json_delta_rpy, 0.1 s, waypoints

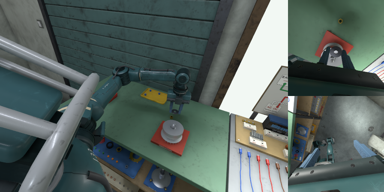R 384 -317 322, 0 0 -100, 0 -100 0, 110. L 489 361 143, 0 -1 -100, 94 -35 0, 37. Base. Camera 202 -155 633, 17 80 -58, 98 -18 4

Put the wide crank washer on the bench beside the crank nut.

{"right": {"position": {"x": -0.1, "y": 0.1, "z": 0.6}}, "left": {"position": {"x": 4.9, "y": 26.4, "z": 2.1}, "rotation": {"roll": 0.4, "pitch": -0.3, "yaw": 1.6}, "grip": 0.00}, "base": {"forward": -0.1, "left": -0.5, "turn_left": 0.1}}
